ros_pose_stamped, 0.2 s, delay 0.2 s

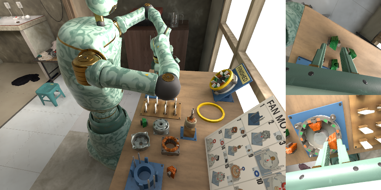R 394 -49 100, 0 0 -100, -17 -98 0, 18. L 429 189 73, 0 0 -100, 99 11 0, 34. Base. Camera 357 -752 593, -7 76 -64, 100 4 -7
right_pose: {position: {x: 0.3941, y: -0.0486, z: 0.1005}, orientation: {x: 0.996, y: -0.087, z: 0.002, w: 0.000}}
right_gripper: {position: 0.0183}
left_pose: {position: {x: 0.4287, y: 0.1890, z: 0.0732}, orientation: {x: -0.668, y: -0.744, z: -0.002, w: 0.001}}
left_gripper: {position: 0.0343}
base: {forward: 0.0000, left: 0.0000, turn_left: 0.000}

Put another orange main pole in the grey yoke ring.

right_pose: {position: {x: 0.3934, y: -0.0484, z: 0.0932}, orientation: {x: 0.996, y: -0.087, z: 0.002, w: 0.000}}
right_gripper: {position: 0.0001}
left_pose: {position: {x: 0.4287, y: 0.1889, z: 0.0732}, orientation: {x: -0.668, y: -0.744, z: -0.002, w: 0.001}}
base: {forward: 0.0002, left: -0.0002, turn_left: 0.000}
